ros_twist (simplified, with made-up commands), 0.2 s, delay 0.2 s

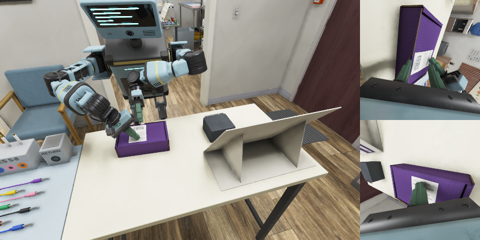R 619 -27 85, 0 54 -84, 28 -81 -52, 0. L 506 -11 98, 81 1 -58, 58 0 81, 43. Base. Camera 1200 84 618, -77 11 -62, 16 99 -2

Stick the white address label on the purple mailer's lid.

right_twist: {linear: {x: -0.078, y: -0.004, z: -0.038}, angular: {x: 0.00, y: 0.00, z: 0.00}}
right_gripper: {position: 0.000}
left_twist: {linear: {x: 0.021, y: 0.212, z: 0.041}, angular: {x: 0.01, y: 0.21, z: 0.04}}
left_gripper: {position: 0.050}
cmd_vel: {linear: {x: 0.000, y: 0.000}, angular: {z: 0.00}}
